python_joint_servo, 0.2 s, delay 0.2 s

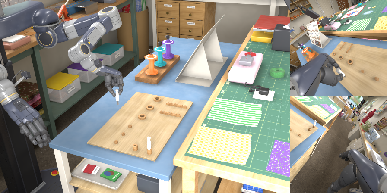R joints 43 49 -34 118 35 -115 18, 457 -258 173, 0 0 -100, 100 0 0, 96, tips 15 -12 123, 21 106 124, 4 106 125, -13 107 122, -28 104 102. L joints 28 102 -97 104 68 -104 142, 489 159 140, 18 -6 -98, -43 -90 -2, 1, tips 15 -36 124, 16 -60 125, 6 -45 63, -10 -43 56, -22 -41 51. Torso joints 527. Base. Camera 1282 -827 808, -48 73 -48, 85 53 -5
right.servo_j([0.752, 0.851, -0.596, 2.064, 0.607, -2.013, 0.312])
right.gripper.move(0.096)
right.move_thumb(0.015, -0.012, 0.123)
right.move_index(0.021, 0.106, 0.124)
right.move_middle(0.004, 0.106, 0.125)
right.move_ring(-0.013, 0.107, 0.122)
right.move_little(-0.028, 0.104, 0.102)
left.servo_j([0.489, 1.778, -1.691, 1.820, 1.185, -1.814, 2.472])
left.gripper.move(0.001)
left.move_thumb(0.015, -0.036, 0.124)
left.move_index(0.016, -0.060, 0.125)
left.move_middle(0.006, -0.045, 0.063)
left.move_ring(-0.010, -0.043, 0.056)
left.move_little(-0.022, -0.041, 0.051)
torso.move(0.527)
base.move(0.000, 0.000, 0.000)

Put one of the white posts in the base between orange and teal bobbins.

right.servo_j([0.752, 0.849, -0.598, 2.063, 0.604, -2.011, 0.311])
left.servo_j([0.793, 1.762, -1.589, 2.145, 1.198, -1.904, 2.516])
left.gripper.move(0.000)
left.move_thumb(0.017, -0.046, 0.121)
left.move_index(0.018, -0.049, 0.122)
left.move_little(-0.021, -0.041, 0.051)
